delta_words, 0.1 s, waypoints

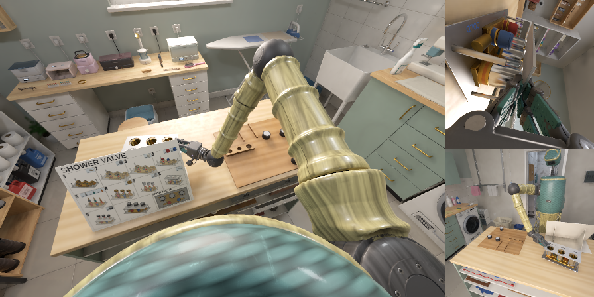R -246 658 585, -90 -3 43, 3 -100 0, 4. Base. Head -16 50. Camera 1614, 0 77 64, 100 0 0

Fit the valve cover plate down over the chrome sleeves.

R down 2 tipleft 1 close 4 B500500500
